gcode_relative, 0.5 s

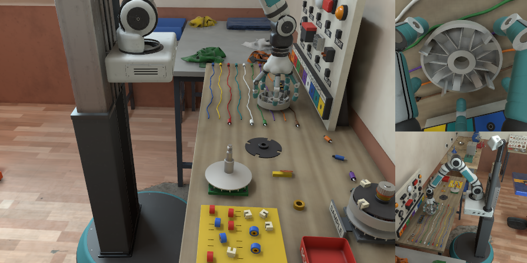R 533 57 49, 0 0 -100, 99 12 0, 131, tips 0 -73 147, 69 -23 147, 44 60 147, -43 59 147, -70 -23 147. Base. Camera 235 -1089 565, 1 86 -51, 100 -1 0

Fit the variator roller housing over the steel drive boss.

G91 G1 X-0.5 Y-0.1 Z-15.3 A0.0 B0.1 C0.0 S128.2
M100 (thumb) 0.0 -1.3 -0.4
M100 (index) 3.5 -1.2 -1.0
M100 (middle) 1.2 2.3 -1.0
M100 (ring) -2.4 3.4 -1.0
M100 (little) -3.5 -1.2 -1.0
